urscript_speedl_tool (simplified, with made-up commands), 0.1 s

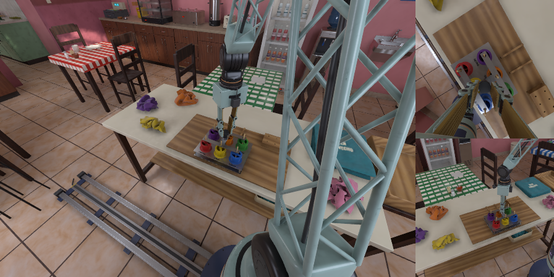R 89 524 591, 0 100 0, 92 0 40, 36. Base. Head -22 44. Camera 700, 0 70 71, 100 0 0

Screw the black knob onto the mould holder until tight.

speedl(in_tool([0.000, 0.000, 0.000, 0.00, 0.00, 0.00]), a=5)
rq_move(188)
set_base([0.000, 0.000, 0.00])
set_head([0.00, 0.00])
